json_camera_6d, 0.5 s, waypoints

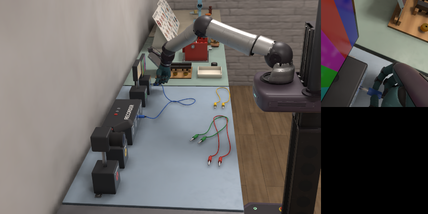R -26 -117 2196, -35 94 0, 12 4 99, 1, tips 16 35 106, 20 57 108, 7 45 63, -10 43 55, -22 42 51. Base. Camera 864, -4 -90 -42
{"arm": {"position": [-0.026, -0.117, 2.196], "rotation": [-0.927, -0.352, 0.128, 0.121, 0.042, 0.992], "gripper": 0.001, "thumb": [0.016, 0.035, 0.106], "index": [0.020, 0.057, 0.108], "middle": [0.007, 0.045, 0.063], "ring": [-0.010, 0.043, 0.055], "little": [-0.022, 0.042, 0.051]}, "base": [0.000, 0.000, 0.000]}

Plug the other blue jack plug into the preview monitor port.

{"arm": {"position": [-0.034, -0.116, 2.196], "rotation": [-0.927, -0.353, 0.124, 0.117, 0.041, 0.992], "gripper": 0.000, "thumb": [0.020, 0.051, 0.098], "index": [0.022, 0.041, 0.098], "middle": [0.007, 0.045, 0.062], "ring": [-0.011, 0.043, 0.056], "little": [-0.022, 0.042, 0.051]}, "base": [0.000, 0.000, 0.000]}
